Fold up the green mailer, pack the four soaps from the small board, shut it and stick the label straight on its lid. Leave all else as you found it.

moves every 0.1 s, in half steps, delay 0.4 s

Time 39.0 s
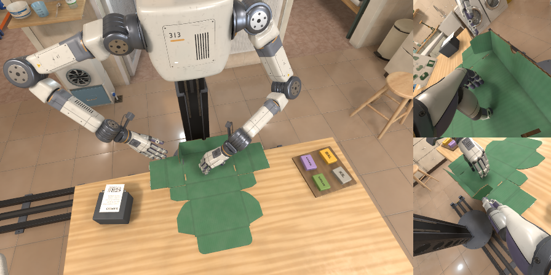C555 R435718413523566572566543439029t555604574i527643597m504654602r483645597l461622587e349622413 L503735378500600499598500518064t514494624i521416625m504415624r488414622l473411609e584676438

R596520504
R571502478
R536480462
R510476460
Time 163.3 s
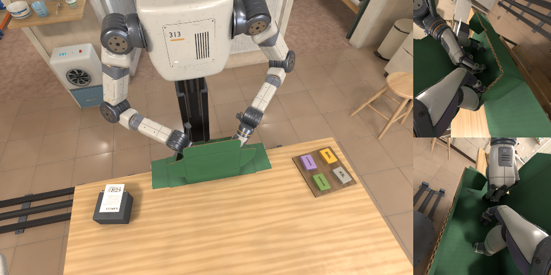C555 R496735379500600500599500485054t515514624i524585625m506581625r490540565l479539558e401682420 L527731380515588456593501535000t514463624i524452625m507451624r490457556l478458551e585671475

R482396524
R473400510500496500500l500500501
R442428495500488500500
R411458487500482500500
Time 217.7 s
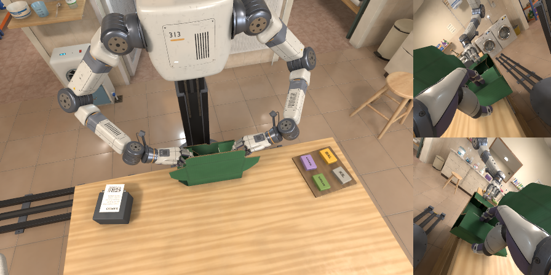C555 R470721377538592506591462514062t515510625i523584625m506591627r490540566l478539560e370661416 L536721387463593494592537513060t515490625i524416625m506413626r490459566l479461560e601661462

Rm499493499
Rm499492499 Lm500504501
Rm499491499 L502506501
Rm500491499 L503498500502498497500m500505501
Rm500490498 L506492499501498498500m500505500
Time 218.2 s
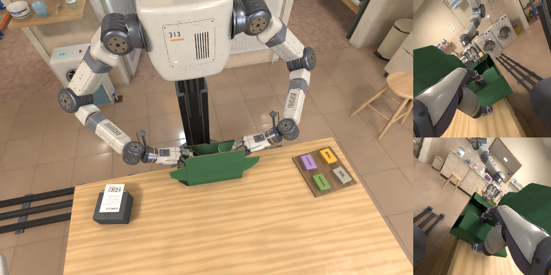C555 R470721377539592506591461513061t515510625i524583626m506589627r490540566l478539560e370662416 L536721387463593494592537513060t515490625i524416625m506413626r490459566l479461560e601661462

Rm499489498 L510488500502500501500m500505499
Rm499489498 L508492499
L504498498500500500500
Rm500490499 L490502497499500502500m501499500
Rm500490499 L476502495499500504500
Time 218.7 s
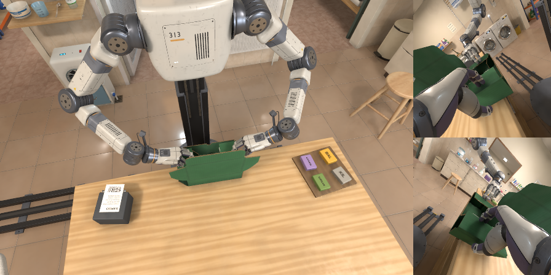C555 R470721377539592506591461513060t515510625i524583626m506587626r490540566l478539560e370662416 L536719387463593494592537514057t515490625i524417625m506418626r490459566l479461560e602660463

Rm500489499 L466504492500500507500m500497500
Ri499500500 L464504491500500507500
L466504492500500507500m500497500
Rm500488499 L468502494499500509500
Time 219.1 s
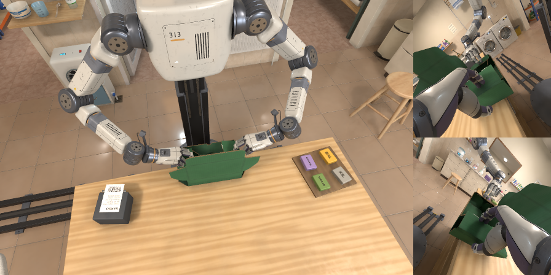C555 R471721377539592506591461513059t515510625i524583626m506585625r490540566l478539560e370662416 L536718387462592494591539513056t515490625i524417625m507420625r490459566l479461560e601661463

L478502493m500498500
hold
Rt500501500i500499500m500495500
Rt501506499i500497499m500496500r500500498l501500498
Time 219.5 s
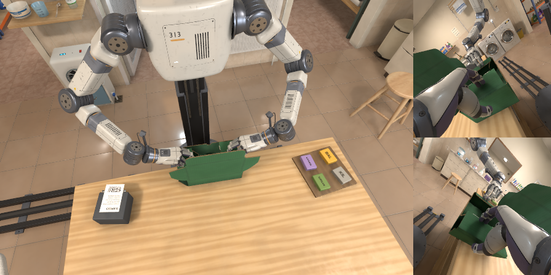C555 R471721377539592505591461513059t515510625i524583625m506585625r490540566l478539560e370662416 L529719386457590494589544513058t515490625i524417625m507417625r490459566l479461560e597665461

Rt501507499i500496500r500500497
Rr500500497l501501497 L498504499502500494500t500496500i500505500m500505500
Rt500503500r500500497 L498508499504500478500
R496516502t500501500i500496500m500496501r500500497l500500498 L500516500506500465500t500496500i500505500m500505500
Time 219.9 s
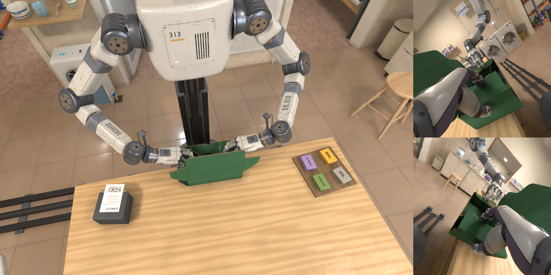C555 R471721377539592505591461513059t515511625i524583625m506585624r490540566l478539559e370662416 L527719385455589493588545513058t515490625i524417625m507416625r490459566l479461560e596666461

Rr500501498l500500498 L500522500505500459500t500502500i500505500m500505500
Rt500500501r500501500l500500499 L498524499506500462500i500505500m500505500
Rt500499500m500496501l500500501 L500526497505500466500i500505500m500505500
Ri500496500r500500502l500500502 L501528498504500471500t501495500i500502500m500502500
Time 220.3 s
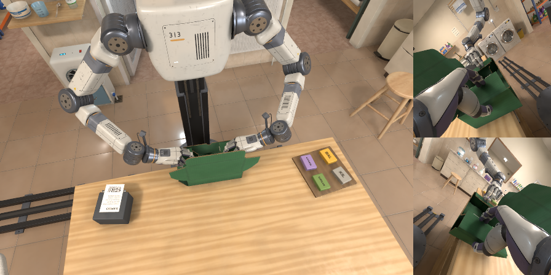C555 R470721377539592505591461513057t515513624i524584625m506586624r490540562l479540556e370662416 L527720385464593495592536513052t515487625i524421625m507419625r490459566l479461560e598664459

Ri500498500 L503528500503500475500t501491499i499502499m500502499r500500499l500500499
L504522498503500480500t501490499i499503499m500502499r500500498l500500498
Rt500498500i500499500m500497501r500500502l500500502 L506514499t500493499i500504499m500503499r500500498
Ri500498500m500496501 L508508499t500496500i500504500m500503500r500500498
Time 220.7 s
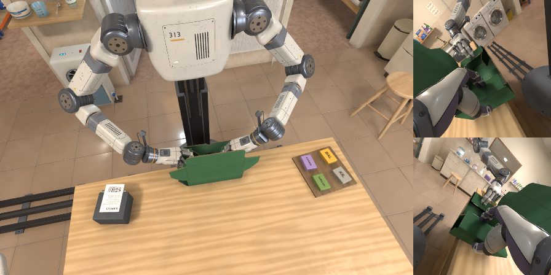C555 R470721377539592505591461513058t515512625i524585625m506586624r490541562l479540556e370662416 L527725385489599499598511514049t515489625i524425625m507423625r490459566l479461560e598665454

Rr500500502 L508506499t500497500i500505500m500503500l500500499
Ri500497500m500495501r500500502l501500501 L510504500t500497500m500503500
Rm500494501 L510502500t500497500i500505500m500504500
Ri500496500m500493501 L510500500t500497500i499506500
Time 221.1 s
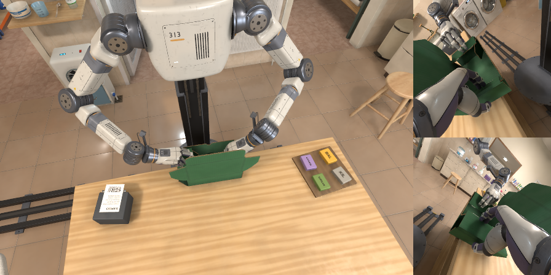C555 R470721377539592505591461513060t515511624i524585625m506587624r490541564l478540558e370662416 L528728386500600500599500514037t516478624i524427625m507426624r490460564l479461558e597666452

Rm500492501 L512500501i499507499m499504499
L512498501t500497499i499507499m499505499
Ri499496500m500491501 L510496500i500507499
L508494499m500504500
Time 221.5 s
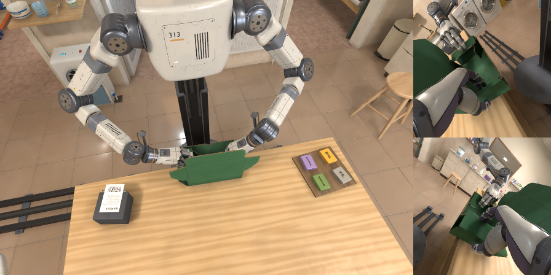C555 R470721377539592505591461513061t515510624i524585625m506587625r490541566l479539559e370662416 L529728386500600500599500514032t516475624i524428625m507428625r490459563l478461557e598666453

Ri499496500m500491501 L506494499t500498500i500506499
Rm500491501 Lt500497500i499507499m500504499r500500499
Rm500490501 L503496500t500495499i499508498m500505498l501499499
Lt500494499i499509498m500506498
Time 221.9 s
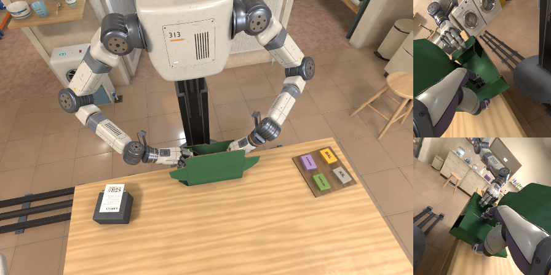C555 R470721377539592505591461513060t515510624i524584625m506586625r490541566l479540559e370662416 L531727386500600500599500514026t516472623i524431626m506431625r490459563l478461557e599665453

Rm500489501 Lt500494499i499509498m500506499r500499499
Ri500498500 L504500498t500495499m500506499l500500499
Rm500488500 Lt500494498i499509498m500507498r500500499
Rm500487499 Lt500492498i499510498m500507498r500500499
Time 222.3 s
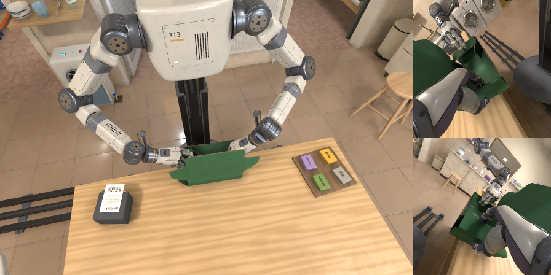C555 R471721377539592505591461513059t515510624i523583625m506586626r490541566l479540559e370662416 L531726386500600500599500514019t516468623i524433625m506433624r490459562l479460556e599664453

Ri501498500 Lt501491498i499511498m500508498l500500499
Ri501499501m499486499 Lt501489497i498511497r500500499
Lt501490497i498510497
Rm499485498 L500506497t500496499i499504499m500503499
L497508498t500501500i501499500m500499500r500500501l500500501
Rm499484497 L497508498t500503500i501497500m500497500
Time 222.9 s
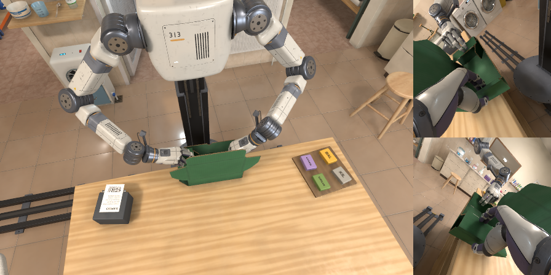C555 R471721377539592505591460513059t515510624i524582626m507586626r490541566l479540559e370662416 L531726386500600500599500514014t516465623i524436626m507436625r490459560l478460555e599664453

Ri500499499m500484497 L497508498i500497500
L497508498m500498500
Ri500500499m500484497 L497510498
Rm500484498 L498510499
Lt500498499
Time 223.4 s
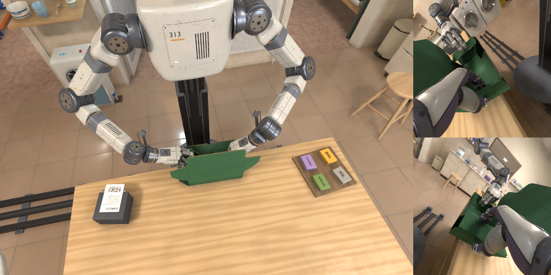C555 R471721377539592505591461513059t515510624i524582626m506585626r490541566l479540559e370662416 L531727386500600500599500514020t516468623i524434626m507434625r490459561l478460555e598665453

hold
Ri500501501m500484498
Rm500483498 Lm499501499
Lt500495499i499507498m499504499r500501504l501501503
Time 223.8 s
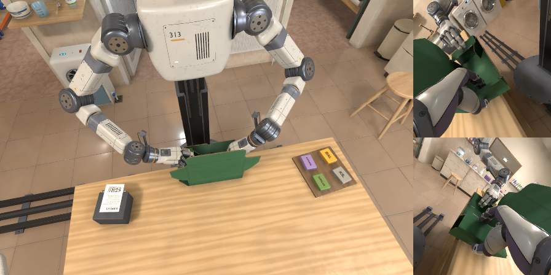C555 R471721377539592505591461513058t515510624i524582625m506585625r490541566l479540559e370662416 L530728386500600500599500514022t516470623i524432626m507432625r490459561l478460556e598665453

L501502498t501482495i498514496m499510497r500500502l501501501
L501500498t503470488i498519494m500516494r500499499l500500499
L501498498t503470487r500499497l501500498
Rm499482498 L501496498t503469486i498517494m500513495l501499498
L501494498m499514494r499500497l501499498
L501494498i497517494l500500498
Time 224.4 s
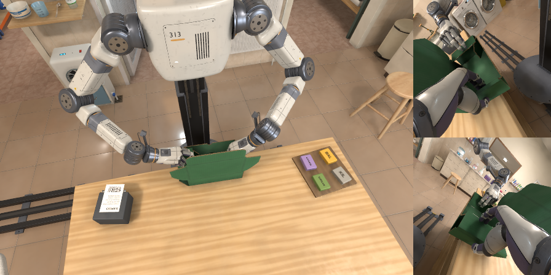C555 R471721377539592505591461513059t515510624i524583626m506585625r490541566l479540559e370662416 L530728386500600500599500514016t516467623i523437625m506437624r490459562l479461557e598665453

Ri500500499 L501494498m499513495r500499498l500500498
Rm500483499 L501494498
L504494498
L504494498t503469485i497517494m499514494r500500499l500499499
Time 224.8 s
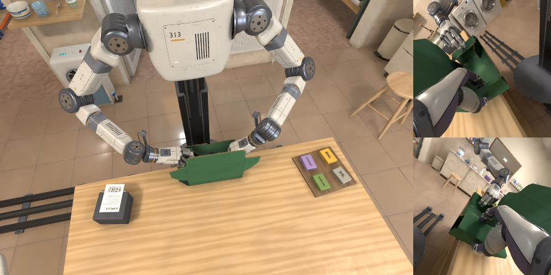C555 R471721378539592505591461514058t515510624i524583626m506583625r490541566l479540559e370662416 L531728386500600500599500514011t516465623i524438625m507438624r490458558l479460554e599665453

Ri500500501m499484499 L504494498
hold
hold
hold
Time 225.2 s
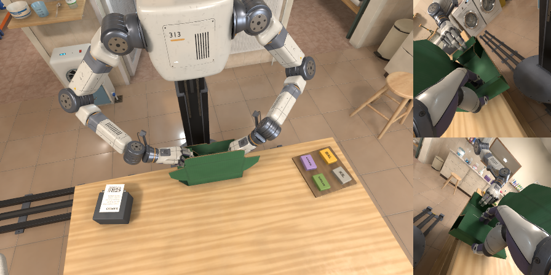C555 R471721377539592505591460514058t515510624i524583625m506583625r490541566l479540559e370662416 L531727386500600500599500514009t516464622i524439625m507439624r490457557l479460552e599664453

Rm500485499
hold
hold
hold
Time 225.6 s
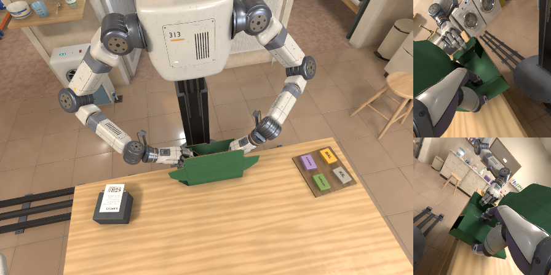C555 R471721377540592505591460514058t515510624i524583626m506583625r490541566l479540559e370662416 L531726386500600500599500514007t516463623i524441625m507441624r490457556l478459552e599664453

L501504498t502473487i497515494m498511495l500499499
L501512498t501479491i498512496m498508497
Rm499485499 L501518498t500483493i499510497m499506498
L501520498t500485495i499508498m500505498
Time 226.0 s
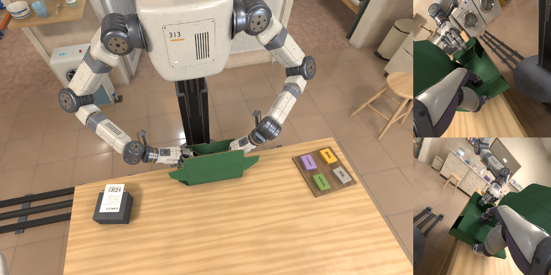C555 R471721377540592505591460514058t515510624i524583626m507583625r490541566l479540559e370662416 L531726386500600500599500514007t516463623i524441625m507441624r490457556l478459552e599664453

L501520498t500487496i499507498m500504499
L503526500t500488496i499505498m500503499
Rm500485498 L503530500t500490497i499506498
L504534501t500490497
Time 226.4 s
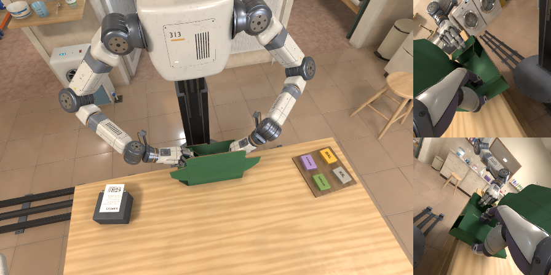C555 R471721378539592505591460514059t515510624i524583626m506584626r490541566l479540559e370662416 L531728386500600499599500514008t516464623i524441625m506441624r490457555l478458551e599665453

L506536499t500490497
Rm501485498 L507536500i499504499
Lt500490497
Rm501484498
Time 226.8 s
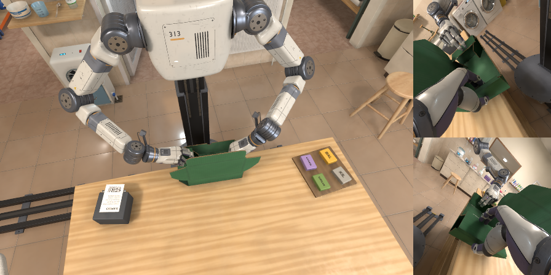C555 R471721378539592505591460513059t515510624i524583626m505584626r490541566l479540559e370662416 L531729386499600498599501514009t516466624i524443625m506442624r490457554l478458550e598665453

hold
Lm500501500
hold
hold
L512532501t501481493i498507497m499505497r499500504l501501501
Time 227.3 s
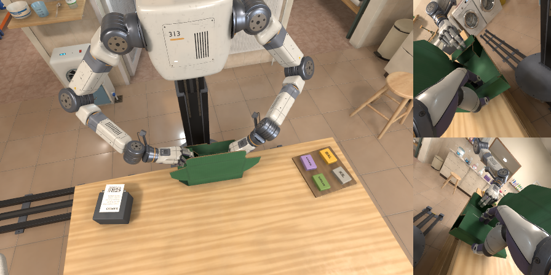C555 R471721378539592505591460513059t515510624i524583626m506584625r490541566l479540559e370662416 L530729385500600496599500514009t517467624i524443625m506443624r490457553l478458551e598665453

L513530502t502470486i497513494m499510494
Rm501483497 L514526501t503467484i497515494m499512494
L513524502t503466484i498516493r500500503
L512520501t503467484
L512516501i497516493
Ri500500499 L510512500l500499500
L509508501
L507506500
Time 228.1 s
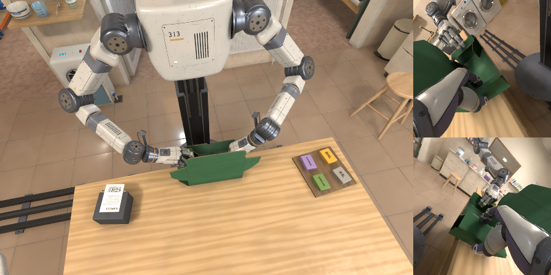C555 R471721377539592505591460513059t515510624i524583626m507584625r490541566l479540559e370662416 L531729385500600496599500513007t517465624i524443625m506443623r490457553l478459551e598665453

L507504500
L507502500
Rm499483498
Lm500513493
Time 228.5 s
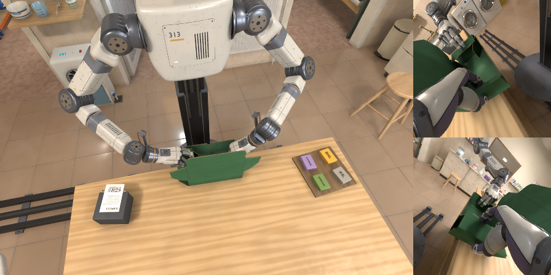C555 R471721377539592505591460513059t515510624i524583625m507584625r490541566l479540559e370662416 L531729386500600497599500514007t516465624i524443625m506443624r490457554l478458551e599665453

L506504499
hold
hold
L507510500
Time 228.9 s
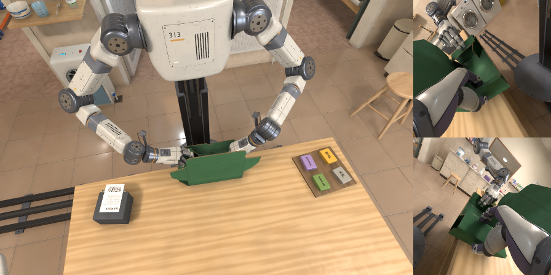C555 R471721377539592505591460513059t515510624i524583625m507584625r490541566l479540559e370662416 L531728386501600498599500514006t516464623i524443625m506443624r490457554l478458551e599665453

L507516500
L510522500
L510528500
Rm500482498 L512534501
L513538502
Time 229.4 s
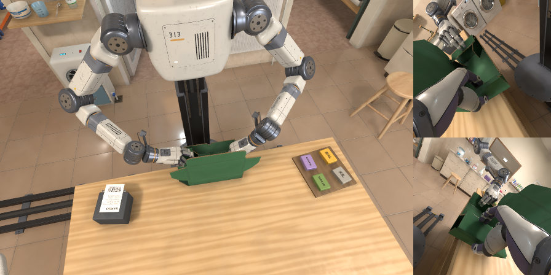C555 R471721377539592505591461513059t515510624i524583625m506584625r490541566l479540559e370662416 L531729385500600497599500514006t516464624i524443625m508443624r490457554l478458551e599665453

hold
L513538502
hold
hold
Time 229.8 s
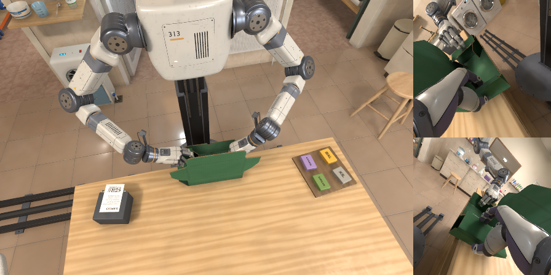C555 R471721378539592504591460513059t515510624i524583625m506584625r490541566l479540559e370662416 L531729385500600496599500513006t517465624i524444625m508444623r490457553l478458551e598665453

Rm500481497 Lt502473488i497512495m498508496
L513536502t501478491i498509496m498506497
Lt501481493i498508497m498504498
Lt500484494i499507497m499503498r500500502
Lt500486495i499506498m500503499
Lt500487495i499505498m500502499
L513534502t500488496
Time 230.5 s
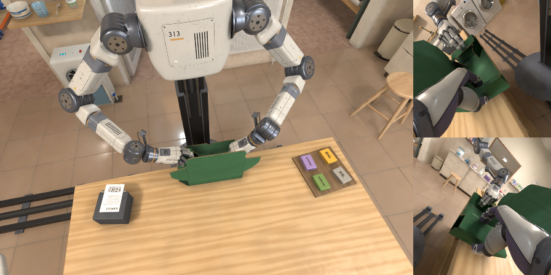C555 R471721378539592505591460513059t515510624i524583625m506584625r490541566l479540559e370662416 L531729385501600496599500513007t517465624i523444625m506443623r490457553l478458551e599665453

Rm501481497 Li499504499
Lt500489497m500501500
R497514498m501480497
R498504499m500480497
R495496496
R489492495m499485497
R488490493m499493498 Lt500489497
R492490494t500502500m499500500 L513534502
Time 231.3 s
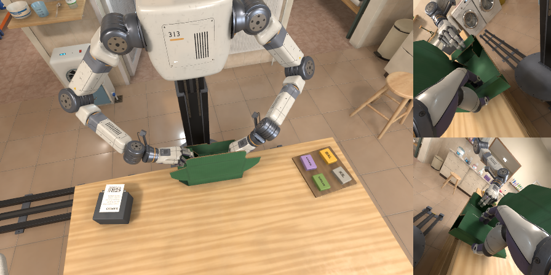C555 R471720378539592505591461513057t515510624i524583625m507579625r490541566l479540559e370662416 L531729385501600496599500513008t516466624i523443625m506443623r490457553l478458551e598665453

Rm500505501
Rm500508502
R502502497m501510502
Rm501510502
